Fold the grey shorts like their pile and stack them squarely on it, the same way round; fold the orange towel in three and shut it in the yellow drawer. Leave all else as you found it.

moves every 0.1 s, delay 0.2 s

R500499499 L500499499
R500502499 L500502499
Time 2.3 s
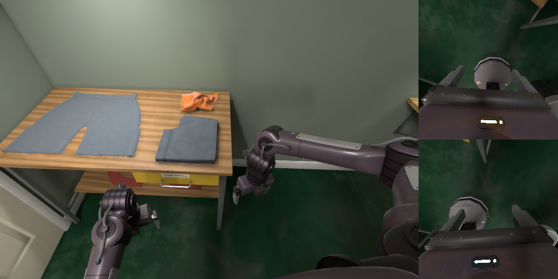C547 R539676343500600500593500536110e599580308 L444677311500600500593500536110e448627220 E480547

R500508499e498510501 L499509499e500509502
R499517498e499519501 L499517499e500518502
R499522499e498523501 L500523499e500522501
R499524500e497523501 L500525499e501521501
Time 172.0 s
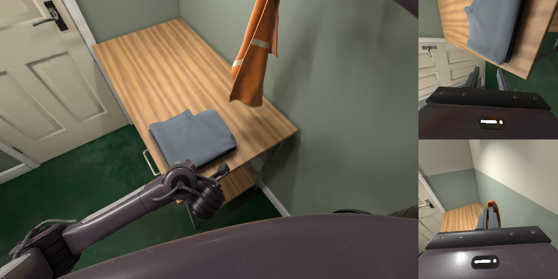C557 R538544407480522595598500520003e614547299 L478652320459566563536575445040e424613256 E486557

hold
hold
hold
hold
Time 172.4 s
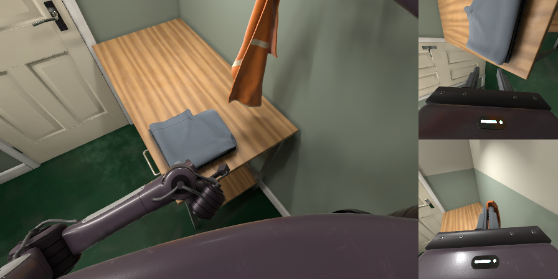C557 R538544407480522595598500520003e614547299 L478652320459566563536575445040e424613256 E486557

hold
hold
hold
hold
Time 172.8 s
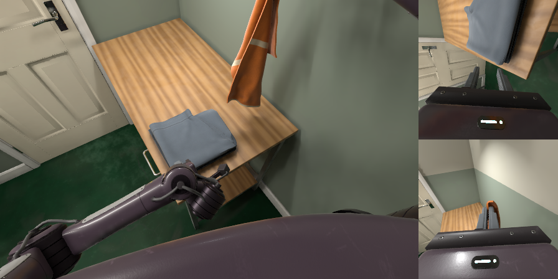C557 R538544407480522595598500520003e614547299 L478652320459566563536575445040e424613256 E486557

hold
hold
hold
hold
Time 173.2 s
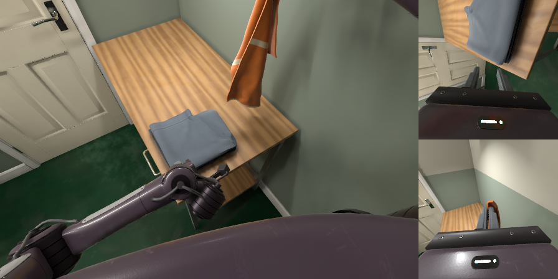C557 R538544407480522595598500520003e614547299 L478652320459566563536575445040e424613256 E486557

hold
hold
hold
hold
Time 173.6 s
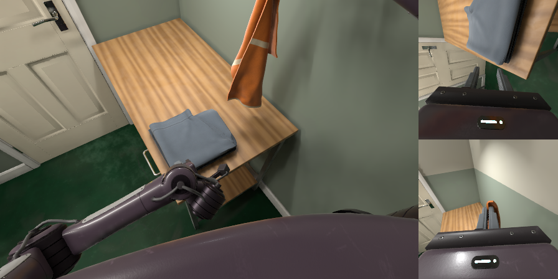C557 R538544407480522595598500520003e614547299 L478652320459566563536575445040e424613256 E486557

hold
hold
hold
hold
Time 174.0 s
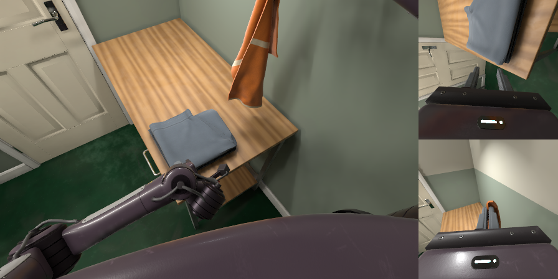C557 R538544407480522595598500520003e614547299 L478652320459566563536575445040e424613256 E486557

L496500498500499496500
L492500497501497493500
L489501497501496491500
L488502498501495490500
L487502498501494490500
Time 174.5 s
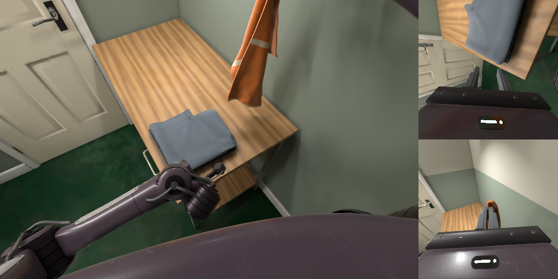C557 R538544407480522595598500520003e614547299 L476653320462568563542573446040e421612256 E486557

L487502497501494489500
L486502497501494487500
L485502497501494487497
L484502497502494487500
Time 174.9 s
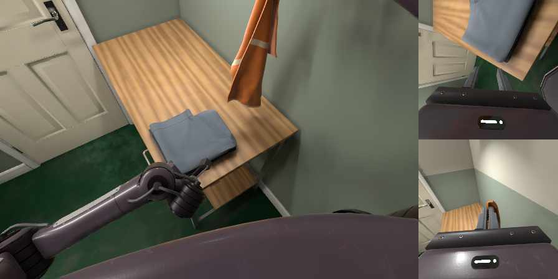C557 R538544407480522595598500520003e615547299 L470654319468573561559565452040e414609254 E486557

L484502496502493486497
L483502497502493485500
L483502497501493484500
L482502497501492484500
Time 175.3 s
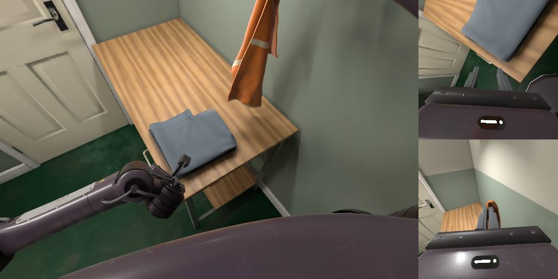C557 R538544407480522595598500520003e615547299 L464655318478577560576552461038e401599255 E486557

L482503496501492484500
L482502496501493484500e475460493
L482501497502493484500e479467487
L482501497502492484500e482477479
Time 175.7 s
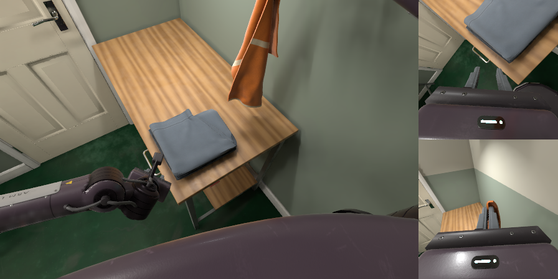C557 R539544407480522595598500520003e615547299 L456656317490579560590533472037e387579258 E486557

L482502497502492484500
L482502498502493484500
L483501498502493485500
L483501497502492485500
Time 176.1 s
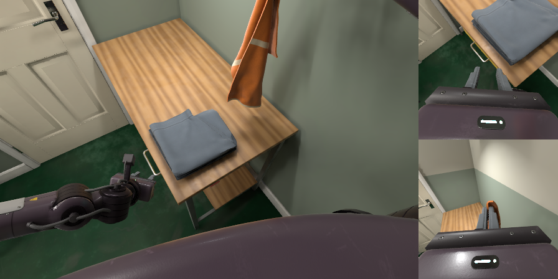C557 R539544407480522595598500520003e615547299 L449658316502579562598510484037e379568249 E486557

L484501497502493485500
L484501497502493486500
L485500498502493487497
L486500498502494488497
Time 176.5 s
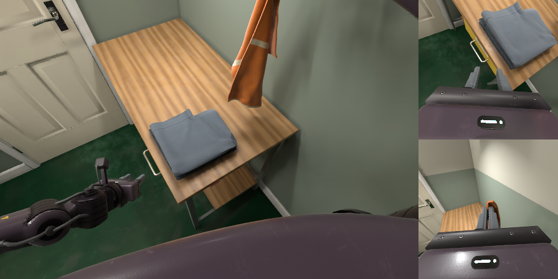C557 R539544407480522595598500520003e615547299 L441658316512575565599487496037e375566237 E486557

L487501498501495488497
R500499499 L487501498501495489500
L489500498501495490500
L490500498501496491500
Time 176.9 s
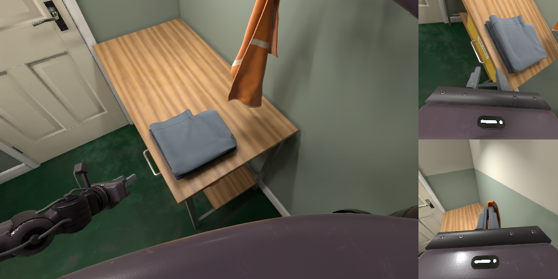C557 R539544407480522595598500520003e615547299 L436658315519571568596471503034e374564229 E486557

L491500498501496493500
L496500498501498496500
L499500499
hold
